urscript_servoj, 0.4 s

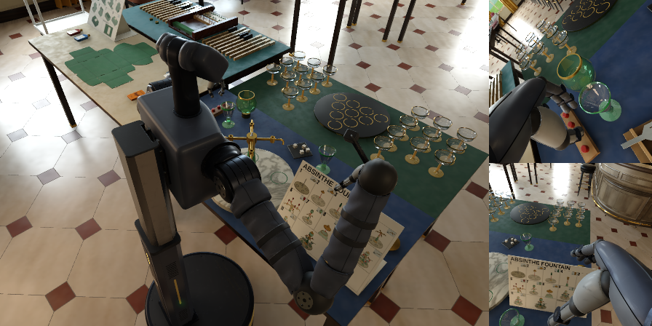R joints 1 68 58 119 107 -105 38, 330 -392 521, -1 50 -87, 100 0 0, 96, tips 15 -12 123, 21 106 124, 4 106 125, -13 107 122, -28 104 102. L joints -3 50 27 86 61 -72 -23, 459 585 187, -1 0 -100, -100 4 1, 30, tips 15 -24 125, 24 -69 125, 6 -70 125, -10 -40 66, -21 -39 60. Torso joints 776. Base. Camera -269 -760 1193, 40 59 -70, 84 -55 2
servoj([0.0088, 1.1926, 1.0184, 2.0793, 1.8659, -1.8410, 0.6592]) # right
rq_move(0) # right
set_thumb([0.015, -0.012, 0.123]) # right
set_index([0.021, 0.106, 0.124]) # right
set_middle([0.004, 0.106, 0.125]) # right
set_ring([-0.013, 0.107, 0.122]) # right
set_little([-0.028, 0.104, 0.102]) # right
servoj([-0.0446, 0.8807, 0.4702, 1.5068, 1.0691, -1.2512, -0.3981]) # left
rq_move(175) # left
set_thumb([0.015, -0.024, 0.125]) # left
set_index([0.024, -0.069, 0.125]) # left
set_middle([0.006, -0.070, 0.125]) # left
set_ring([-0.010, -0.040, 0.066]) # left
set_little([-0.021, -0.039, 0.060]) # left
set_torso([0.776])
set_base([0.000, 0.000, 0.0000])

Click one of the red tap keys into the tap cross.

servoj([0.1266, 0.8293, 0.3639, 1.1106, 0.9837, -1.0239, -0.4936]) # left
set_index([0.024, -0.070, 0.125]) # left
set_little([-0.021, -0.039, 0.059]) # left
set_base([0.000, 0.000, 0.0001])
